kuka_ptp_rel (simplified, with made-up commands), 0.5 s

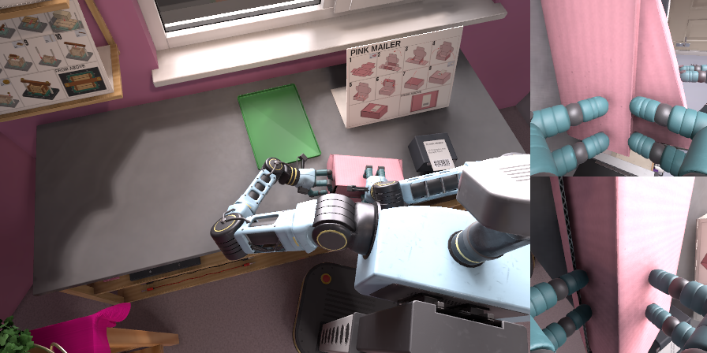R joints 71 -3 -107 106 -141 89 -72, 338 105 880, 49 7 -87, 86 12 49, 49, tips 19 -33 116, 19 33 116, -19 33 116, -19 -33 116. L joints -23 55 -8 98 -54 63 -108, 327 219 842, 13 -92 -38, 5 -37 93, 16, tips 19 16 109, 19 -16 109, -19 -16 109, -19 16 109. Torso joints 740. Base. Camera -185 318 1956, 41 10 -91, 23 -97 -1

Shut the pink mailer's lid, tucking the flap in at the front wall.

R: PTP_REL {A1 -2.65, A2 1.33, A3 6.84, A4 -9.20, A5 18.30, A6 -3.72, A7 -14.09}
R: GRIP(48.4)
R: SET_index({index_x 0.0, index_y 1.0, index_z 1.2})
R: SET_ring({ring_x 0.0, ring_y -1.1, ring_z -0.1})
L: PTP_REL {A1 -0.09, A2 0.03, A3 0.07, A4 0.08, A5 0.03, A6 -0.02, A7 0.00}
L: GRIP(13.2)
